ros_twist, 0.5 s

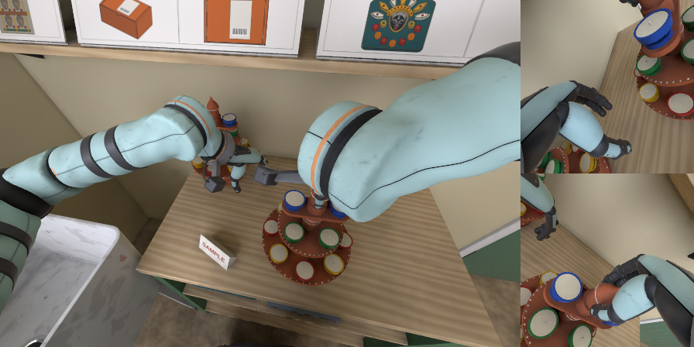R 403 -83 1006, 0 0 -100, 94 -35 0, 21, tips 11 23 105, 18 56 105, 3 55 105. L 480 49 943, 0 0 -100, -64 77 0, 49, tips 13 -8 104, 18 -70 105, 4 -70 105. Base. Camera 193 6 1289, 67 5 -74, 6 -100 -1

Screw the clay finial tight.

right_twist: {linear: {x: 0.000, y: -0.001, z: 0.000}, angular: {x: 0.00, y: 0.00, z: 0.00}}
right_gripper: {position: 0.022}
right_thumb: {thumb_x: -0.007, thumb_y: -0.017, thumb_z: 0.003}
right_index: {index_x: 0.002, index_y: 0.016, index_z: 0.004}
right_middle: {middle_x: 0.000, middle_y: 0.007, middle_z: 0.002}
left_twist: {linear: {x: -0.001, y: -0.002, z: 0.000}, angular: {x: 0.00, y: 0.00, z: 0.00}}
left_gripper: {position: 0.049}
left_thumb: {thumb_x: 0.000, thumb_y: 0.000, thumb_z: 0.000}
left_index: {index_x: 0.000, index_y: 0.000, index_z: 0.000}
left_middle: {middle_x: 0.000, middle_y: 0.000, middle_z: 0.000}
cmd_vel: {linear: {x: 0.000, y: 0.000}, angular: {z: 0.000}}
